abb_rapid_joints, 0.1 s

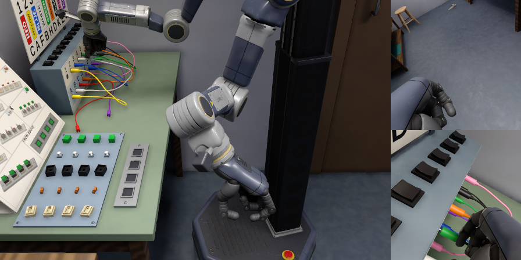R joints 22 36 -12 66 -22 -91 97, 551 -419 920, 25 8 -96, -26 -95 -15, 9, tips 17 29 106, 18 64 107, 6 44 74, -10 41 65, -21 40 59. L joints 10 25 43 94 -55 -106 98, 260 538 955, 13 20 -97, 95 -29 7, 10, tips 18 -29 106, 18 -65 107, 6 -43 74, -10 -40 66, -22 -39 59. Torso joints 693. Base. Camera 445 1000 1531, -17 -79 -58, -97 23 -4
T_ROB_R: MoveAbsJ [21.8,35.6,-12.2,65.9,-22.5,-91.5,96.6], vmax, fine, tool0;
T_ROB_R: g_MoveTo 9.4;
T_ROB_R: Set_thumb [17.0,29.5,105.9];
T_ROB_R: Set_index [17.6,64.1,107.2];
T_ROB_R: Set_middle [6.5,43.6,74.1];
T_ROB_R: Set_ring [-9.8,41.0,65.0];
T_ROB_R: Set_little [-21.3,39.6,58.6];
T_ROB_L: MoveAbsJ [10.2,25.0,43.4,93.7,-54.6,-105.6,98.1], vmax, fine, tool0;
T_ROB_L: g_MoveTo 9.8;
T_ROB_L: Set_thumb [17.5,-29.1,105.9];
T_ROB_L: Set_index [17.6,-64.6,107.5];
T_ROB_L: Set_middle [6.5,-43.1,73.8];
T_ROB_L: Set_ring [-9.8,-40.5,65.9];
T_ROB_L: Set_little [-21.7,-39.2,59.2];
Set_torso [692.7];
Set_base [0.0,0.0,0.0];

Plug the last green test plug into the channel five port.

T_ROB_R: MoveAbsJ [21.3,38.0,-11.9,62.5,-22.2,-90.3,97.0], vmax, fine, tool0;
T_ROB_R: g_MoveTo 9.3;
T_ROB_R: Set_thumb [16.9,29.5,105.9];
T_ROB_R: Set_index [17.5,64.9,107.6];
T_ROB_R: Set_middle [6.4,43.8,74.3];
T_ROB_R: Set_ring [-9.8,40.0,66.0];
T_ROB_R: Set_little [-21.4,38.6,59.4];
T_ROB_L: MoveAbsJ [10.0,25.1,43.3,93.4,-54.8,-105.7,98.4], vmax, fine, tool0;
T_ROB_L: g_MoveTo 10.0;
T_ROB_L: Set_thumb [17.6,-29.0,105.9];
T_ROB_L: Set_index [17.5,-64.4,107.4];
T_ROB_L: Set_middle [6.5,-43.2,74.0];
T_ROB_L: Set_ring [-9.8,-40.3,65.6];
T_ROB_L: Set_little [-21.2,-39.1,58.5];
Set_base [-0.2,0.1,0.0];
